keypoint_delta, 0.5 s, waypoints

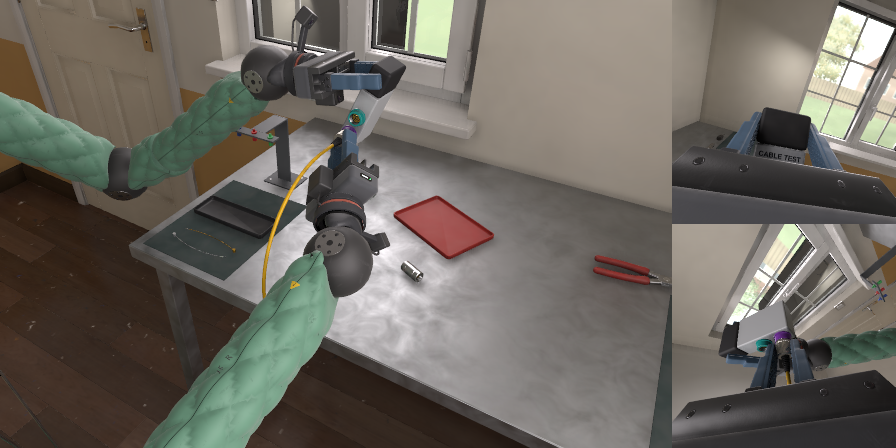R 12 376 704, 4 -28 96, -57 78 25, 20. L 69 288 748, 87 -17 -47, -49 -8 -87, 60. Camera 1578, 0 60 80, 100 0 0

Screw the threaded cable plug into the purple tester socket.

R500500501514482493489514505 L500501500504500509495498491
